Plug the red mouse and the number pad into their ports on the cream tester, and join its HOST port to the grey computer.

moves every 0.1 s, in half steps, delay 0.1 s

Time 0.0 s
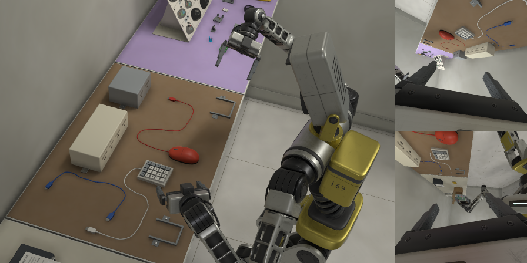C546 R543766584466556424593529480110e617781633 L499788475477551583403496476110e553815410

hold
B501500504
B505500515
B510500530
B516501544
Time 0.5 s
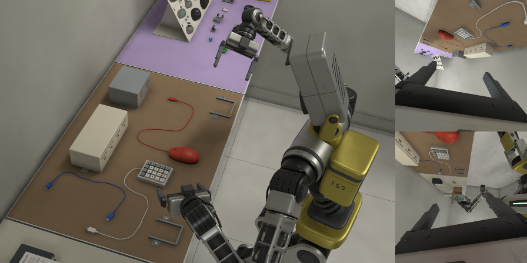C546 R538766582469556423594529484110e610781634 L499788471474551582404496472110e556815409

R498500498 L500500498 B520501556
B522501565
R498500498 B524501571
B525502573
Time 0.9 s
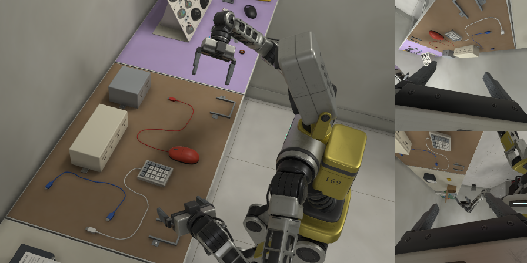C546 R515766568487556418596529504110e579781634 L500788451457551574412496452110e567815403

L500502498 B525502572
L500502498 B523502568
B520501561
B517501550
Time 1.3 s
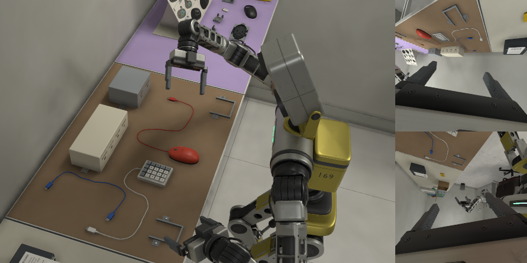C546 R498766552501556417593529521110e545781628 L504788434445551566422496437110e581815400

L500500502 B513500538
B508500523
R502500502 L500498502 B504500508
R502500504 L500498502 B510500490
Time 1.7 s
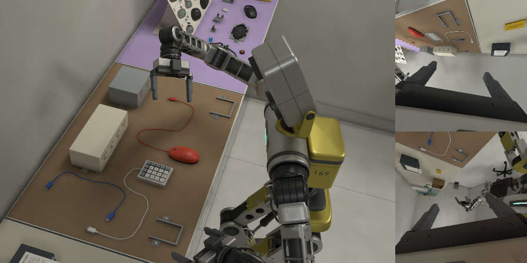C546 R492766545508556417591529528110e532781624 L507788428440551561427496432110e586815399

L498500502 B524500473
B540499458
R494504502 L492502502 B551498449
B555497445
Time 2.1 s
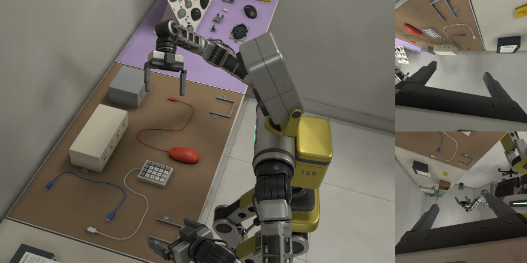C546 R481767558498556417594529518110e530781632 L483788440447551568420496440110e558815402

B551497448
B542498457
B528499471
B512500487
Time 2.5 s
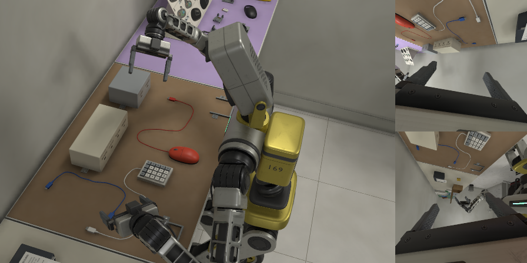C546 R469767576488556418596529506110e528781642 L455788459456551574413496451110e525815411

R504498496 L506498496
hold
hold
L498502502
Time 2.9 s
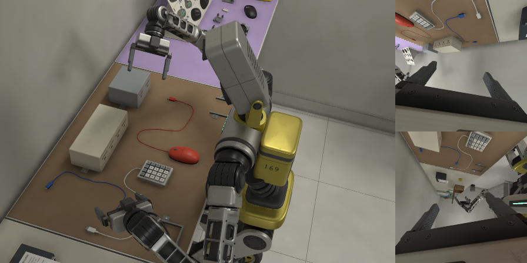C546 R469767576488556418596529505110e528781642 L455788458456551574413496451110e525815411

hold
R500498500
hold
hold
hold
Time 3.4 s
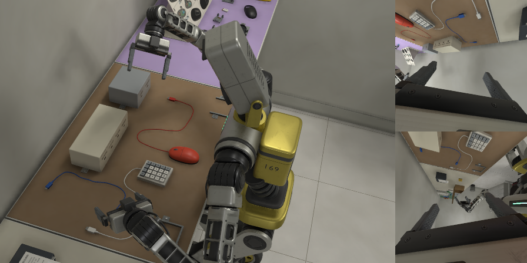C546 R469766576487556418596529505110e528781642 L455788459456551574413496451110e525815411

R513520519516488501500 L499518522498516506500
R526544543534476502500 L500538544497536512500
R537570566548464506500 L499556558493556516500
R544586584558456509480e523474515 L499564562491568518500
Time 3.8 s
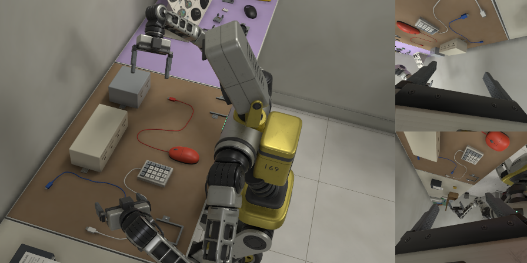C546 R474775584498572431592528526110e528779643 L455795466471551581404488474110e523816412

R549596596561456513500e555462529 L499566560487570517500
R549598602557458517478e570472535 L498562552483566515487
R547600602551460522500e576496533 L498556542483558513500
R543600598547462524480 L495550532482550511475
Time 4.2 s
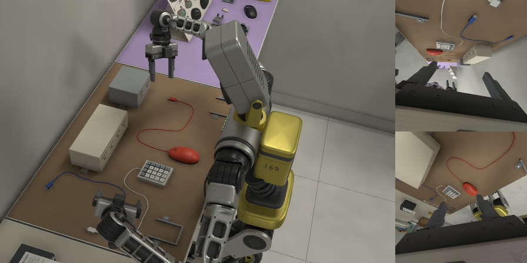C546 R484796605504594467575519563070e542775650 L454809478506558581405477523097e512808410

R541600596543462526500 L493542522482542511500
R536600594541462528488 L493536516482536511487
R530604591542462532500 L493538512481538513500
R526604587540462536500 L490542510477544517486
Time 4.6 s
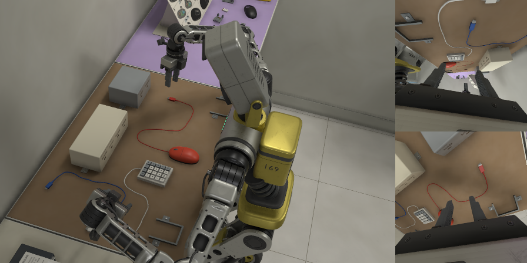C546 R492818625488599497551509586038e564779654 L453817482523570568419475554070e501799411

R520606581534466534500 L486546511473552523500
R515606571525472531500 L480546507467558530487e438502543
R506592550515482519500 L476546501466558538500e449478528
R499572528 L474542493468558544495e465480520
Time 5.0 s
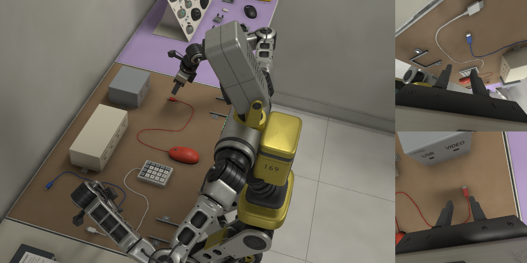C546 R496840640467594511531500595038e583778652 L449827483528588539454477586043e488799419

R497540512 L471538487472556547500e480488511
R498514504 L469532485474554549500
R500500500500500500500 L469526485479552555500
L467526486483550559500
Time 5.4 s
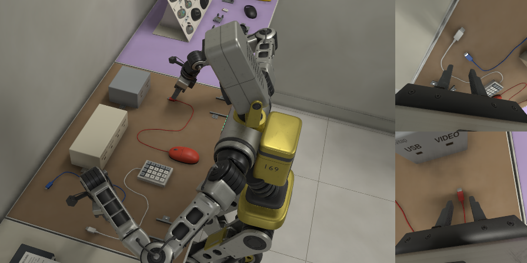C546 R495845641466593511531500595038e582779652 L443834480503599513500487599038e486798420

L463528482489548561500
L461532480493544556500
L465540482498530538500
L471546485499514520500
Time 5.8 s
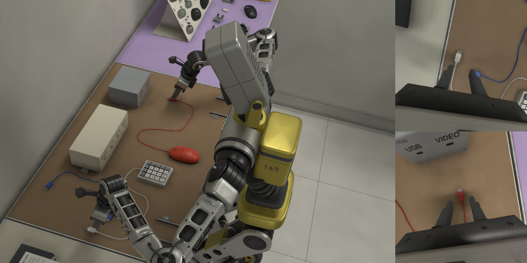C546 R495845641466593511530500595038e582779652 L435841476469594512533499594038e495793412

L482532491500504508500
hold
hold
hold
R494520502500500500496
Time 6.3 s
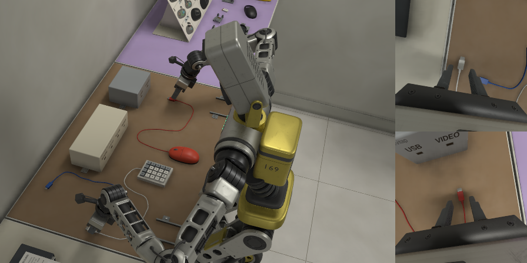C546 R495845641466593511531500595038e582779652 L433845475466593512535500594038e496794411

R486536505
R486540505
R488530503
R494518500
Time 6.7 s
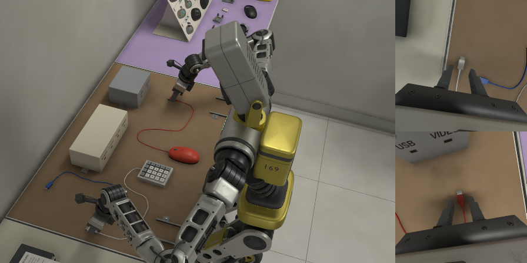C546 R493852642466593511531500595034e578782653 L433845475466593512534500594038e496794411

hold
hold
R500502502500500500466
hold
